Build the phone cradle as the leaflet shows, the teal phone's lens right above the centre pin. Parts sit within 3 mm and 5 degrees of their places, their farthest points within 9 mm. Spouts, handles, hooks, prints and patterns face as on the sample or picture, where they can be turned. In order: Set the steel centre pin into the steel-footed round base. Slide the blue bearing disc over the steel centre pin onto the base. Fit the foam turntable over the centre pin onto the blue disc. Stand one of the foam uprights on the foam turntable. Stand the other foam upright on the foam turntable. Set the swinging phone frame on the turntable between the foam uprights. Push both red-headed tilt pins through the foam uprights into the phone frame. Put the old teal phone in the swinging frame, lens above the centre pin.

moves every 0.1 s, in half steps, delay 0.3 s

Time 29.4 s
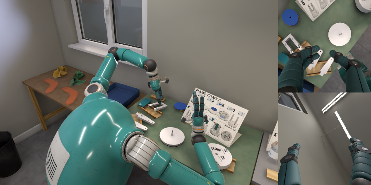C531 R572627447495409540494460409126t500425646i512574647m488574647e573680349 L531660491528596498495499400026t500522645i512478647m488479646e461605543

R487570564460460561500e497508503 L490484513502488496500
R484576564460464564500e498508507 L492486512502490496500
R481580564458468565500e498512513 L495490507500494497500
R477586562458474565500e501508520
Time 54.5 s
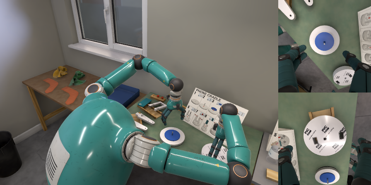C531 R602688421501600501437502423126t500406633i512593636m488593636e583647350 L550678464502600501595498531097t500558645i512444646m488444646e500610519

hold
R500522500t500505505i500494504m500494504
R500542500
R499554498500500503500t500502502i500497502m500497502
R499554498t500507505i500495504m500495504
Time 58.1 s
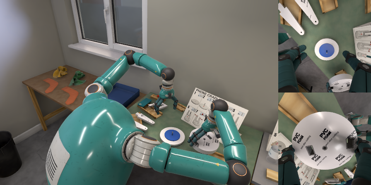C531 R583684431489599510404492475126t500417640i512583641m488582641e584648353 L539669480502600501595498532097t500558645i512444646m488444646e486607530

R418508579489564494500e505480604 L471472543
R429510574492558494500e497482603 L478480535
R441510567493550492500e490492596 L482484526
R455516555496538493500e487504577 L490492513
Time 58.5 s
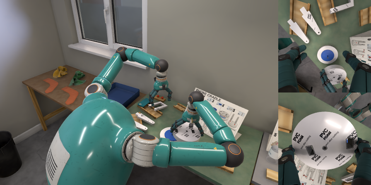C531 R563685447493600504403492523126t500417640i512583641m488582641e587646372 L532661491502600502595497532097t500558645i512444646m488444646e474604536

R466520543499528493500e487508559 L497496505
R480524525500516497500e492514531
R491524508e498512507
R500514500e500508497
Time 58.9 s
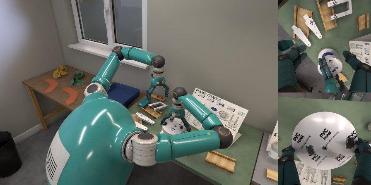C531 R552688460499600501416499554126t500417641i512583641m488582641e585644393 L529658496502600502595497532097t500558645i512444646m488444646e468603539

hold
R500496500
hold
hold
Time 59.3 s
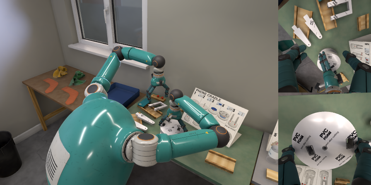C531 R550693462500600501418500558126t500417641i512583641m488582641e584647397 L529659496502600502595498532097t500558645i512444646m488444646e468603539

hold
R499502498
R497508497
R497508497
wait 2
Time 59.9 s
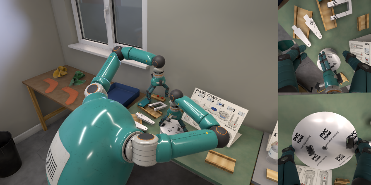C531 R550694462500600501418499558126t500417641i512583641m488582641e584647397 L529659496502600502595497532097t500558645i512444646m488444646e468603539

hold
R501500502502500499500
R501506502
R500508500
R500506500
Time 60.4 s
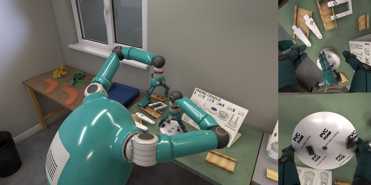C531 R550695462500600501418499558126t500417641i512583641m488582641e584648397 L529659496502600502595498532097t500558645i512444646m488444646e468603539

hold
hold
hold
R500502500
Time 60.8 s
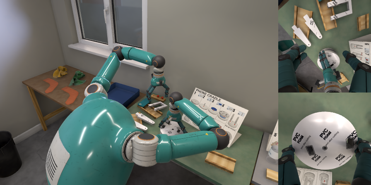C531 R550697462501600502418500558126t500417641i512583641m488582641e584649396 L529659496502600502595498532097t500558645i512444646m488444646e468603539

R500510500
R500516503
R500518503
R501514502
R501510502
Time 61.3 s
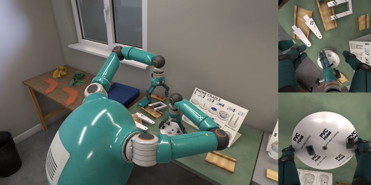C531 R550699462501600502418499558126t500417641i512583641m488582641e584650396 L529659496502600502595497532097t500558645i512444646m488444646e468603539

hold
hold
R498502501t500519507i500484506m500485506
Rt500506503i500495503m500495503
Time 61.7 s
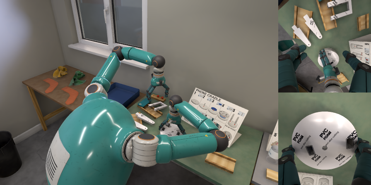C531 R550702463501600502418499558126t500417640i512583641m488582641e584652396 L529659495502600502595497532097t500558645i512444646m488444646e468603539

Rt500499500i500501500m500501500
R500502500t500498499i500502499m500502499
R500502500499500498500t500498498i500503497m500503497
Rt500497498i500504497m500504497
R500500500t500493495i500507495m500507495
Rt500494496i500505497m500505497
Rt500497497m500503498
